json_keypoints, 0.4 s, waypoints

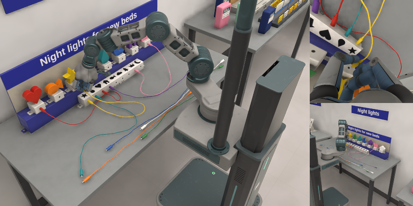R 620 306 116, 27 21 -94, 1 98 22, 3, tips 0 -21 156, -16 0 128, 0 1 145, 22 0 96. Base. Camera -391 924 1056, 49 -56 -67, -75 -66 0
{"arm": {"points": [587.6, 281.0, 228.5, 619.6, 294.6, 113.1, 619.9, 316.9, 118.1], "thumb": [0.0, -21.2, 155.8], "index": [-15.7, 0.0, 128.3], "middle": [0.0, 0.7, 145.1], "ring": [22.4, 0.0, 96.4]}, "base": [0.0, 0.0, 0.000]}

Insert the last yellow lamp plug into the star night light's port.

{"arm": {"points": [592.7, 280.2, 225.6, 625.0, 295.4, 110.7, 625.3, 315.0, 115.1], "thumb": [0.0, -6.9, 148.0], "index": [-17.2, 0.0, 127.1], "middle": [0.0, -11.0, 136.2], "ring": [23.4, 0.0, 98.7]}, "base": [0.0, 0.0, -0.001]}
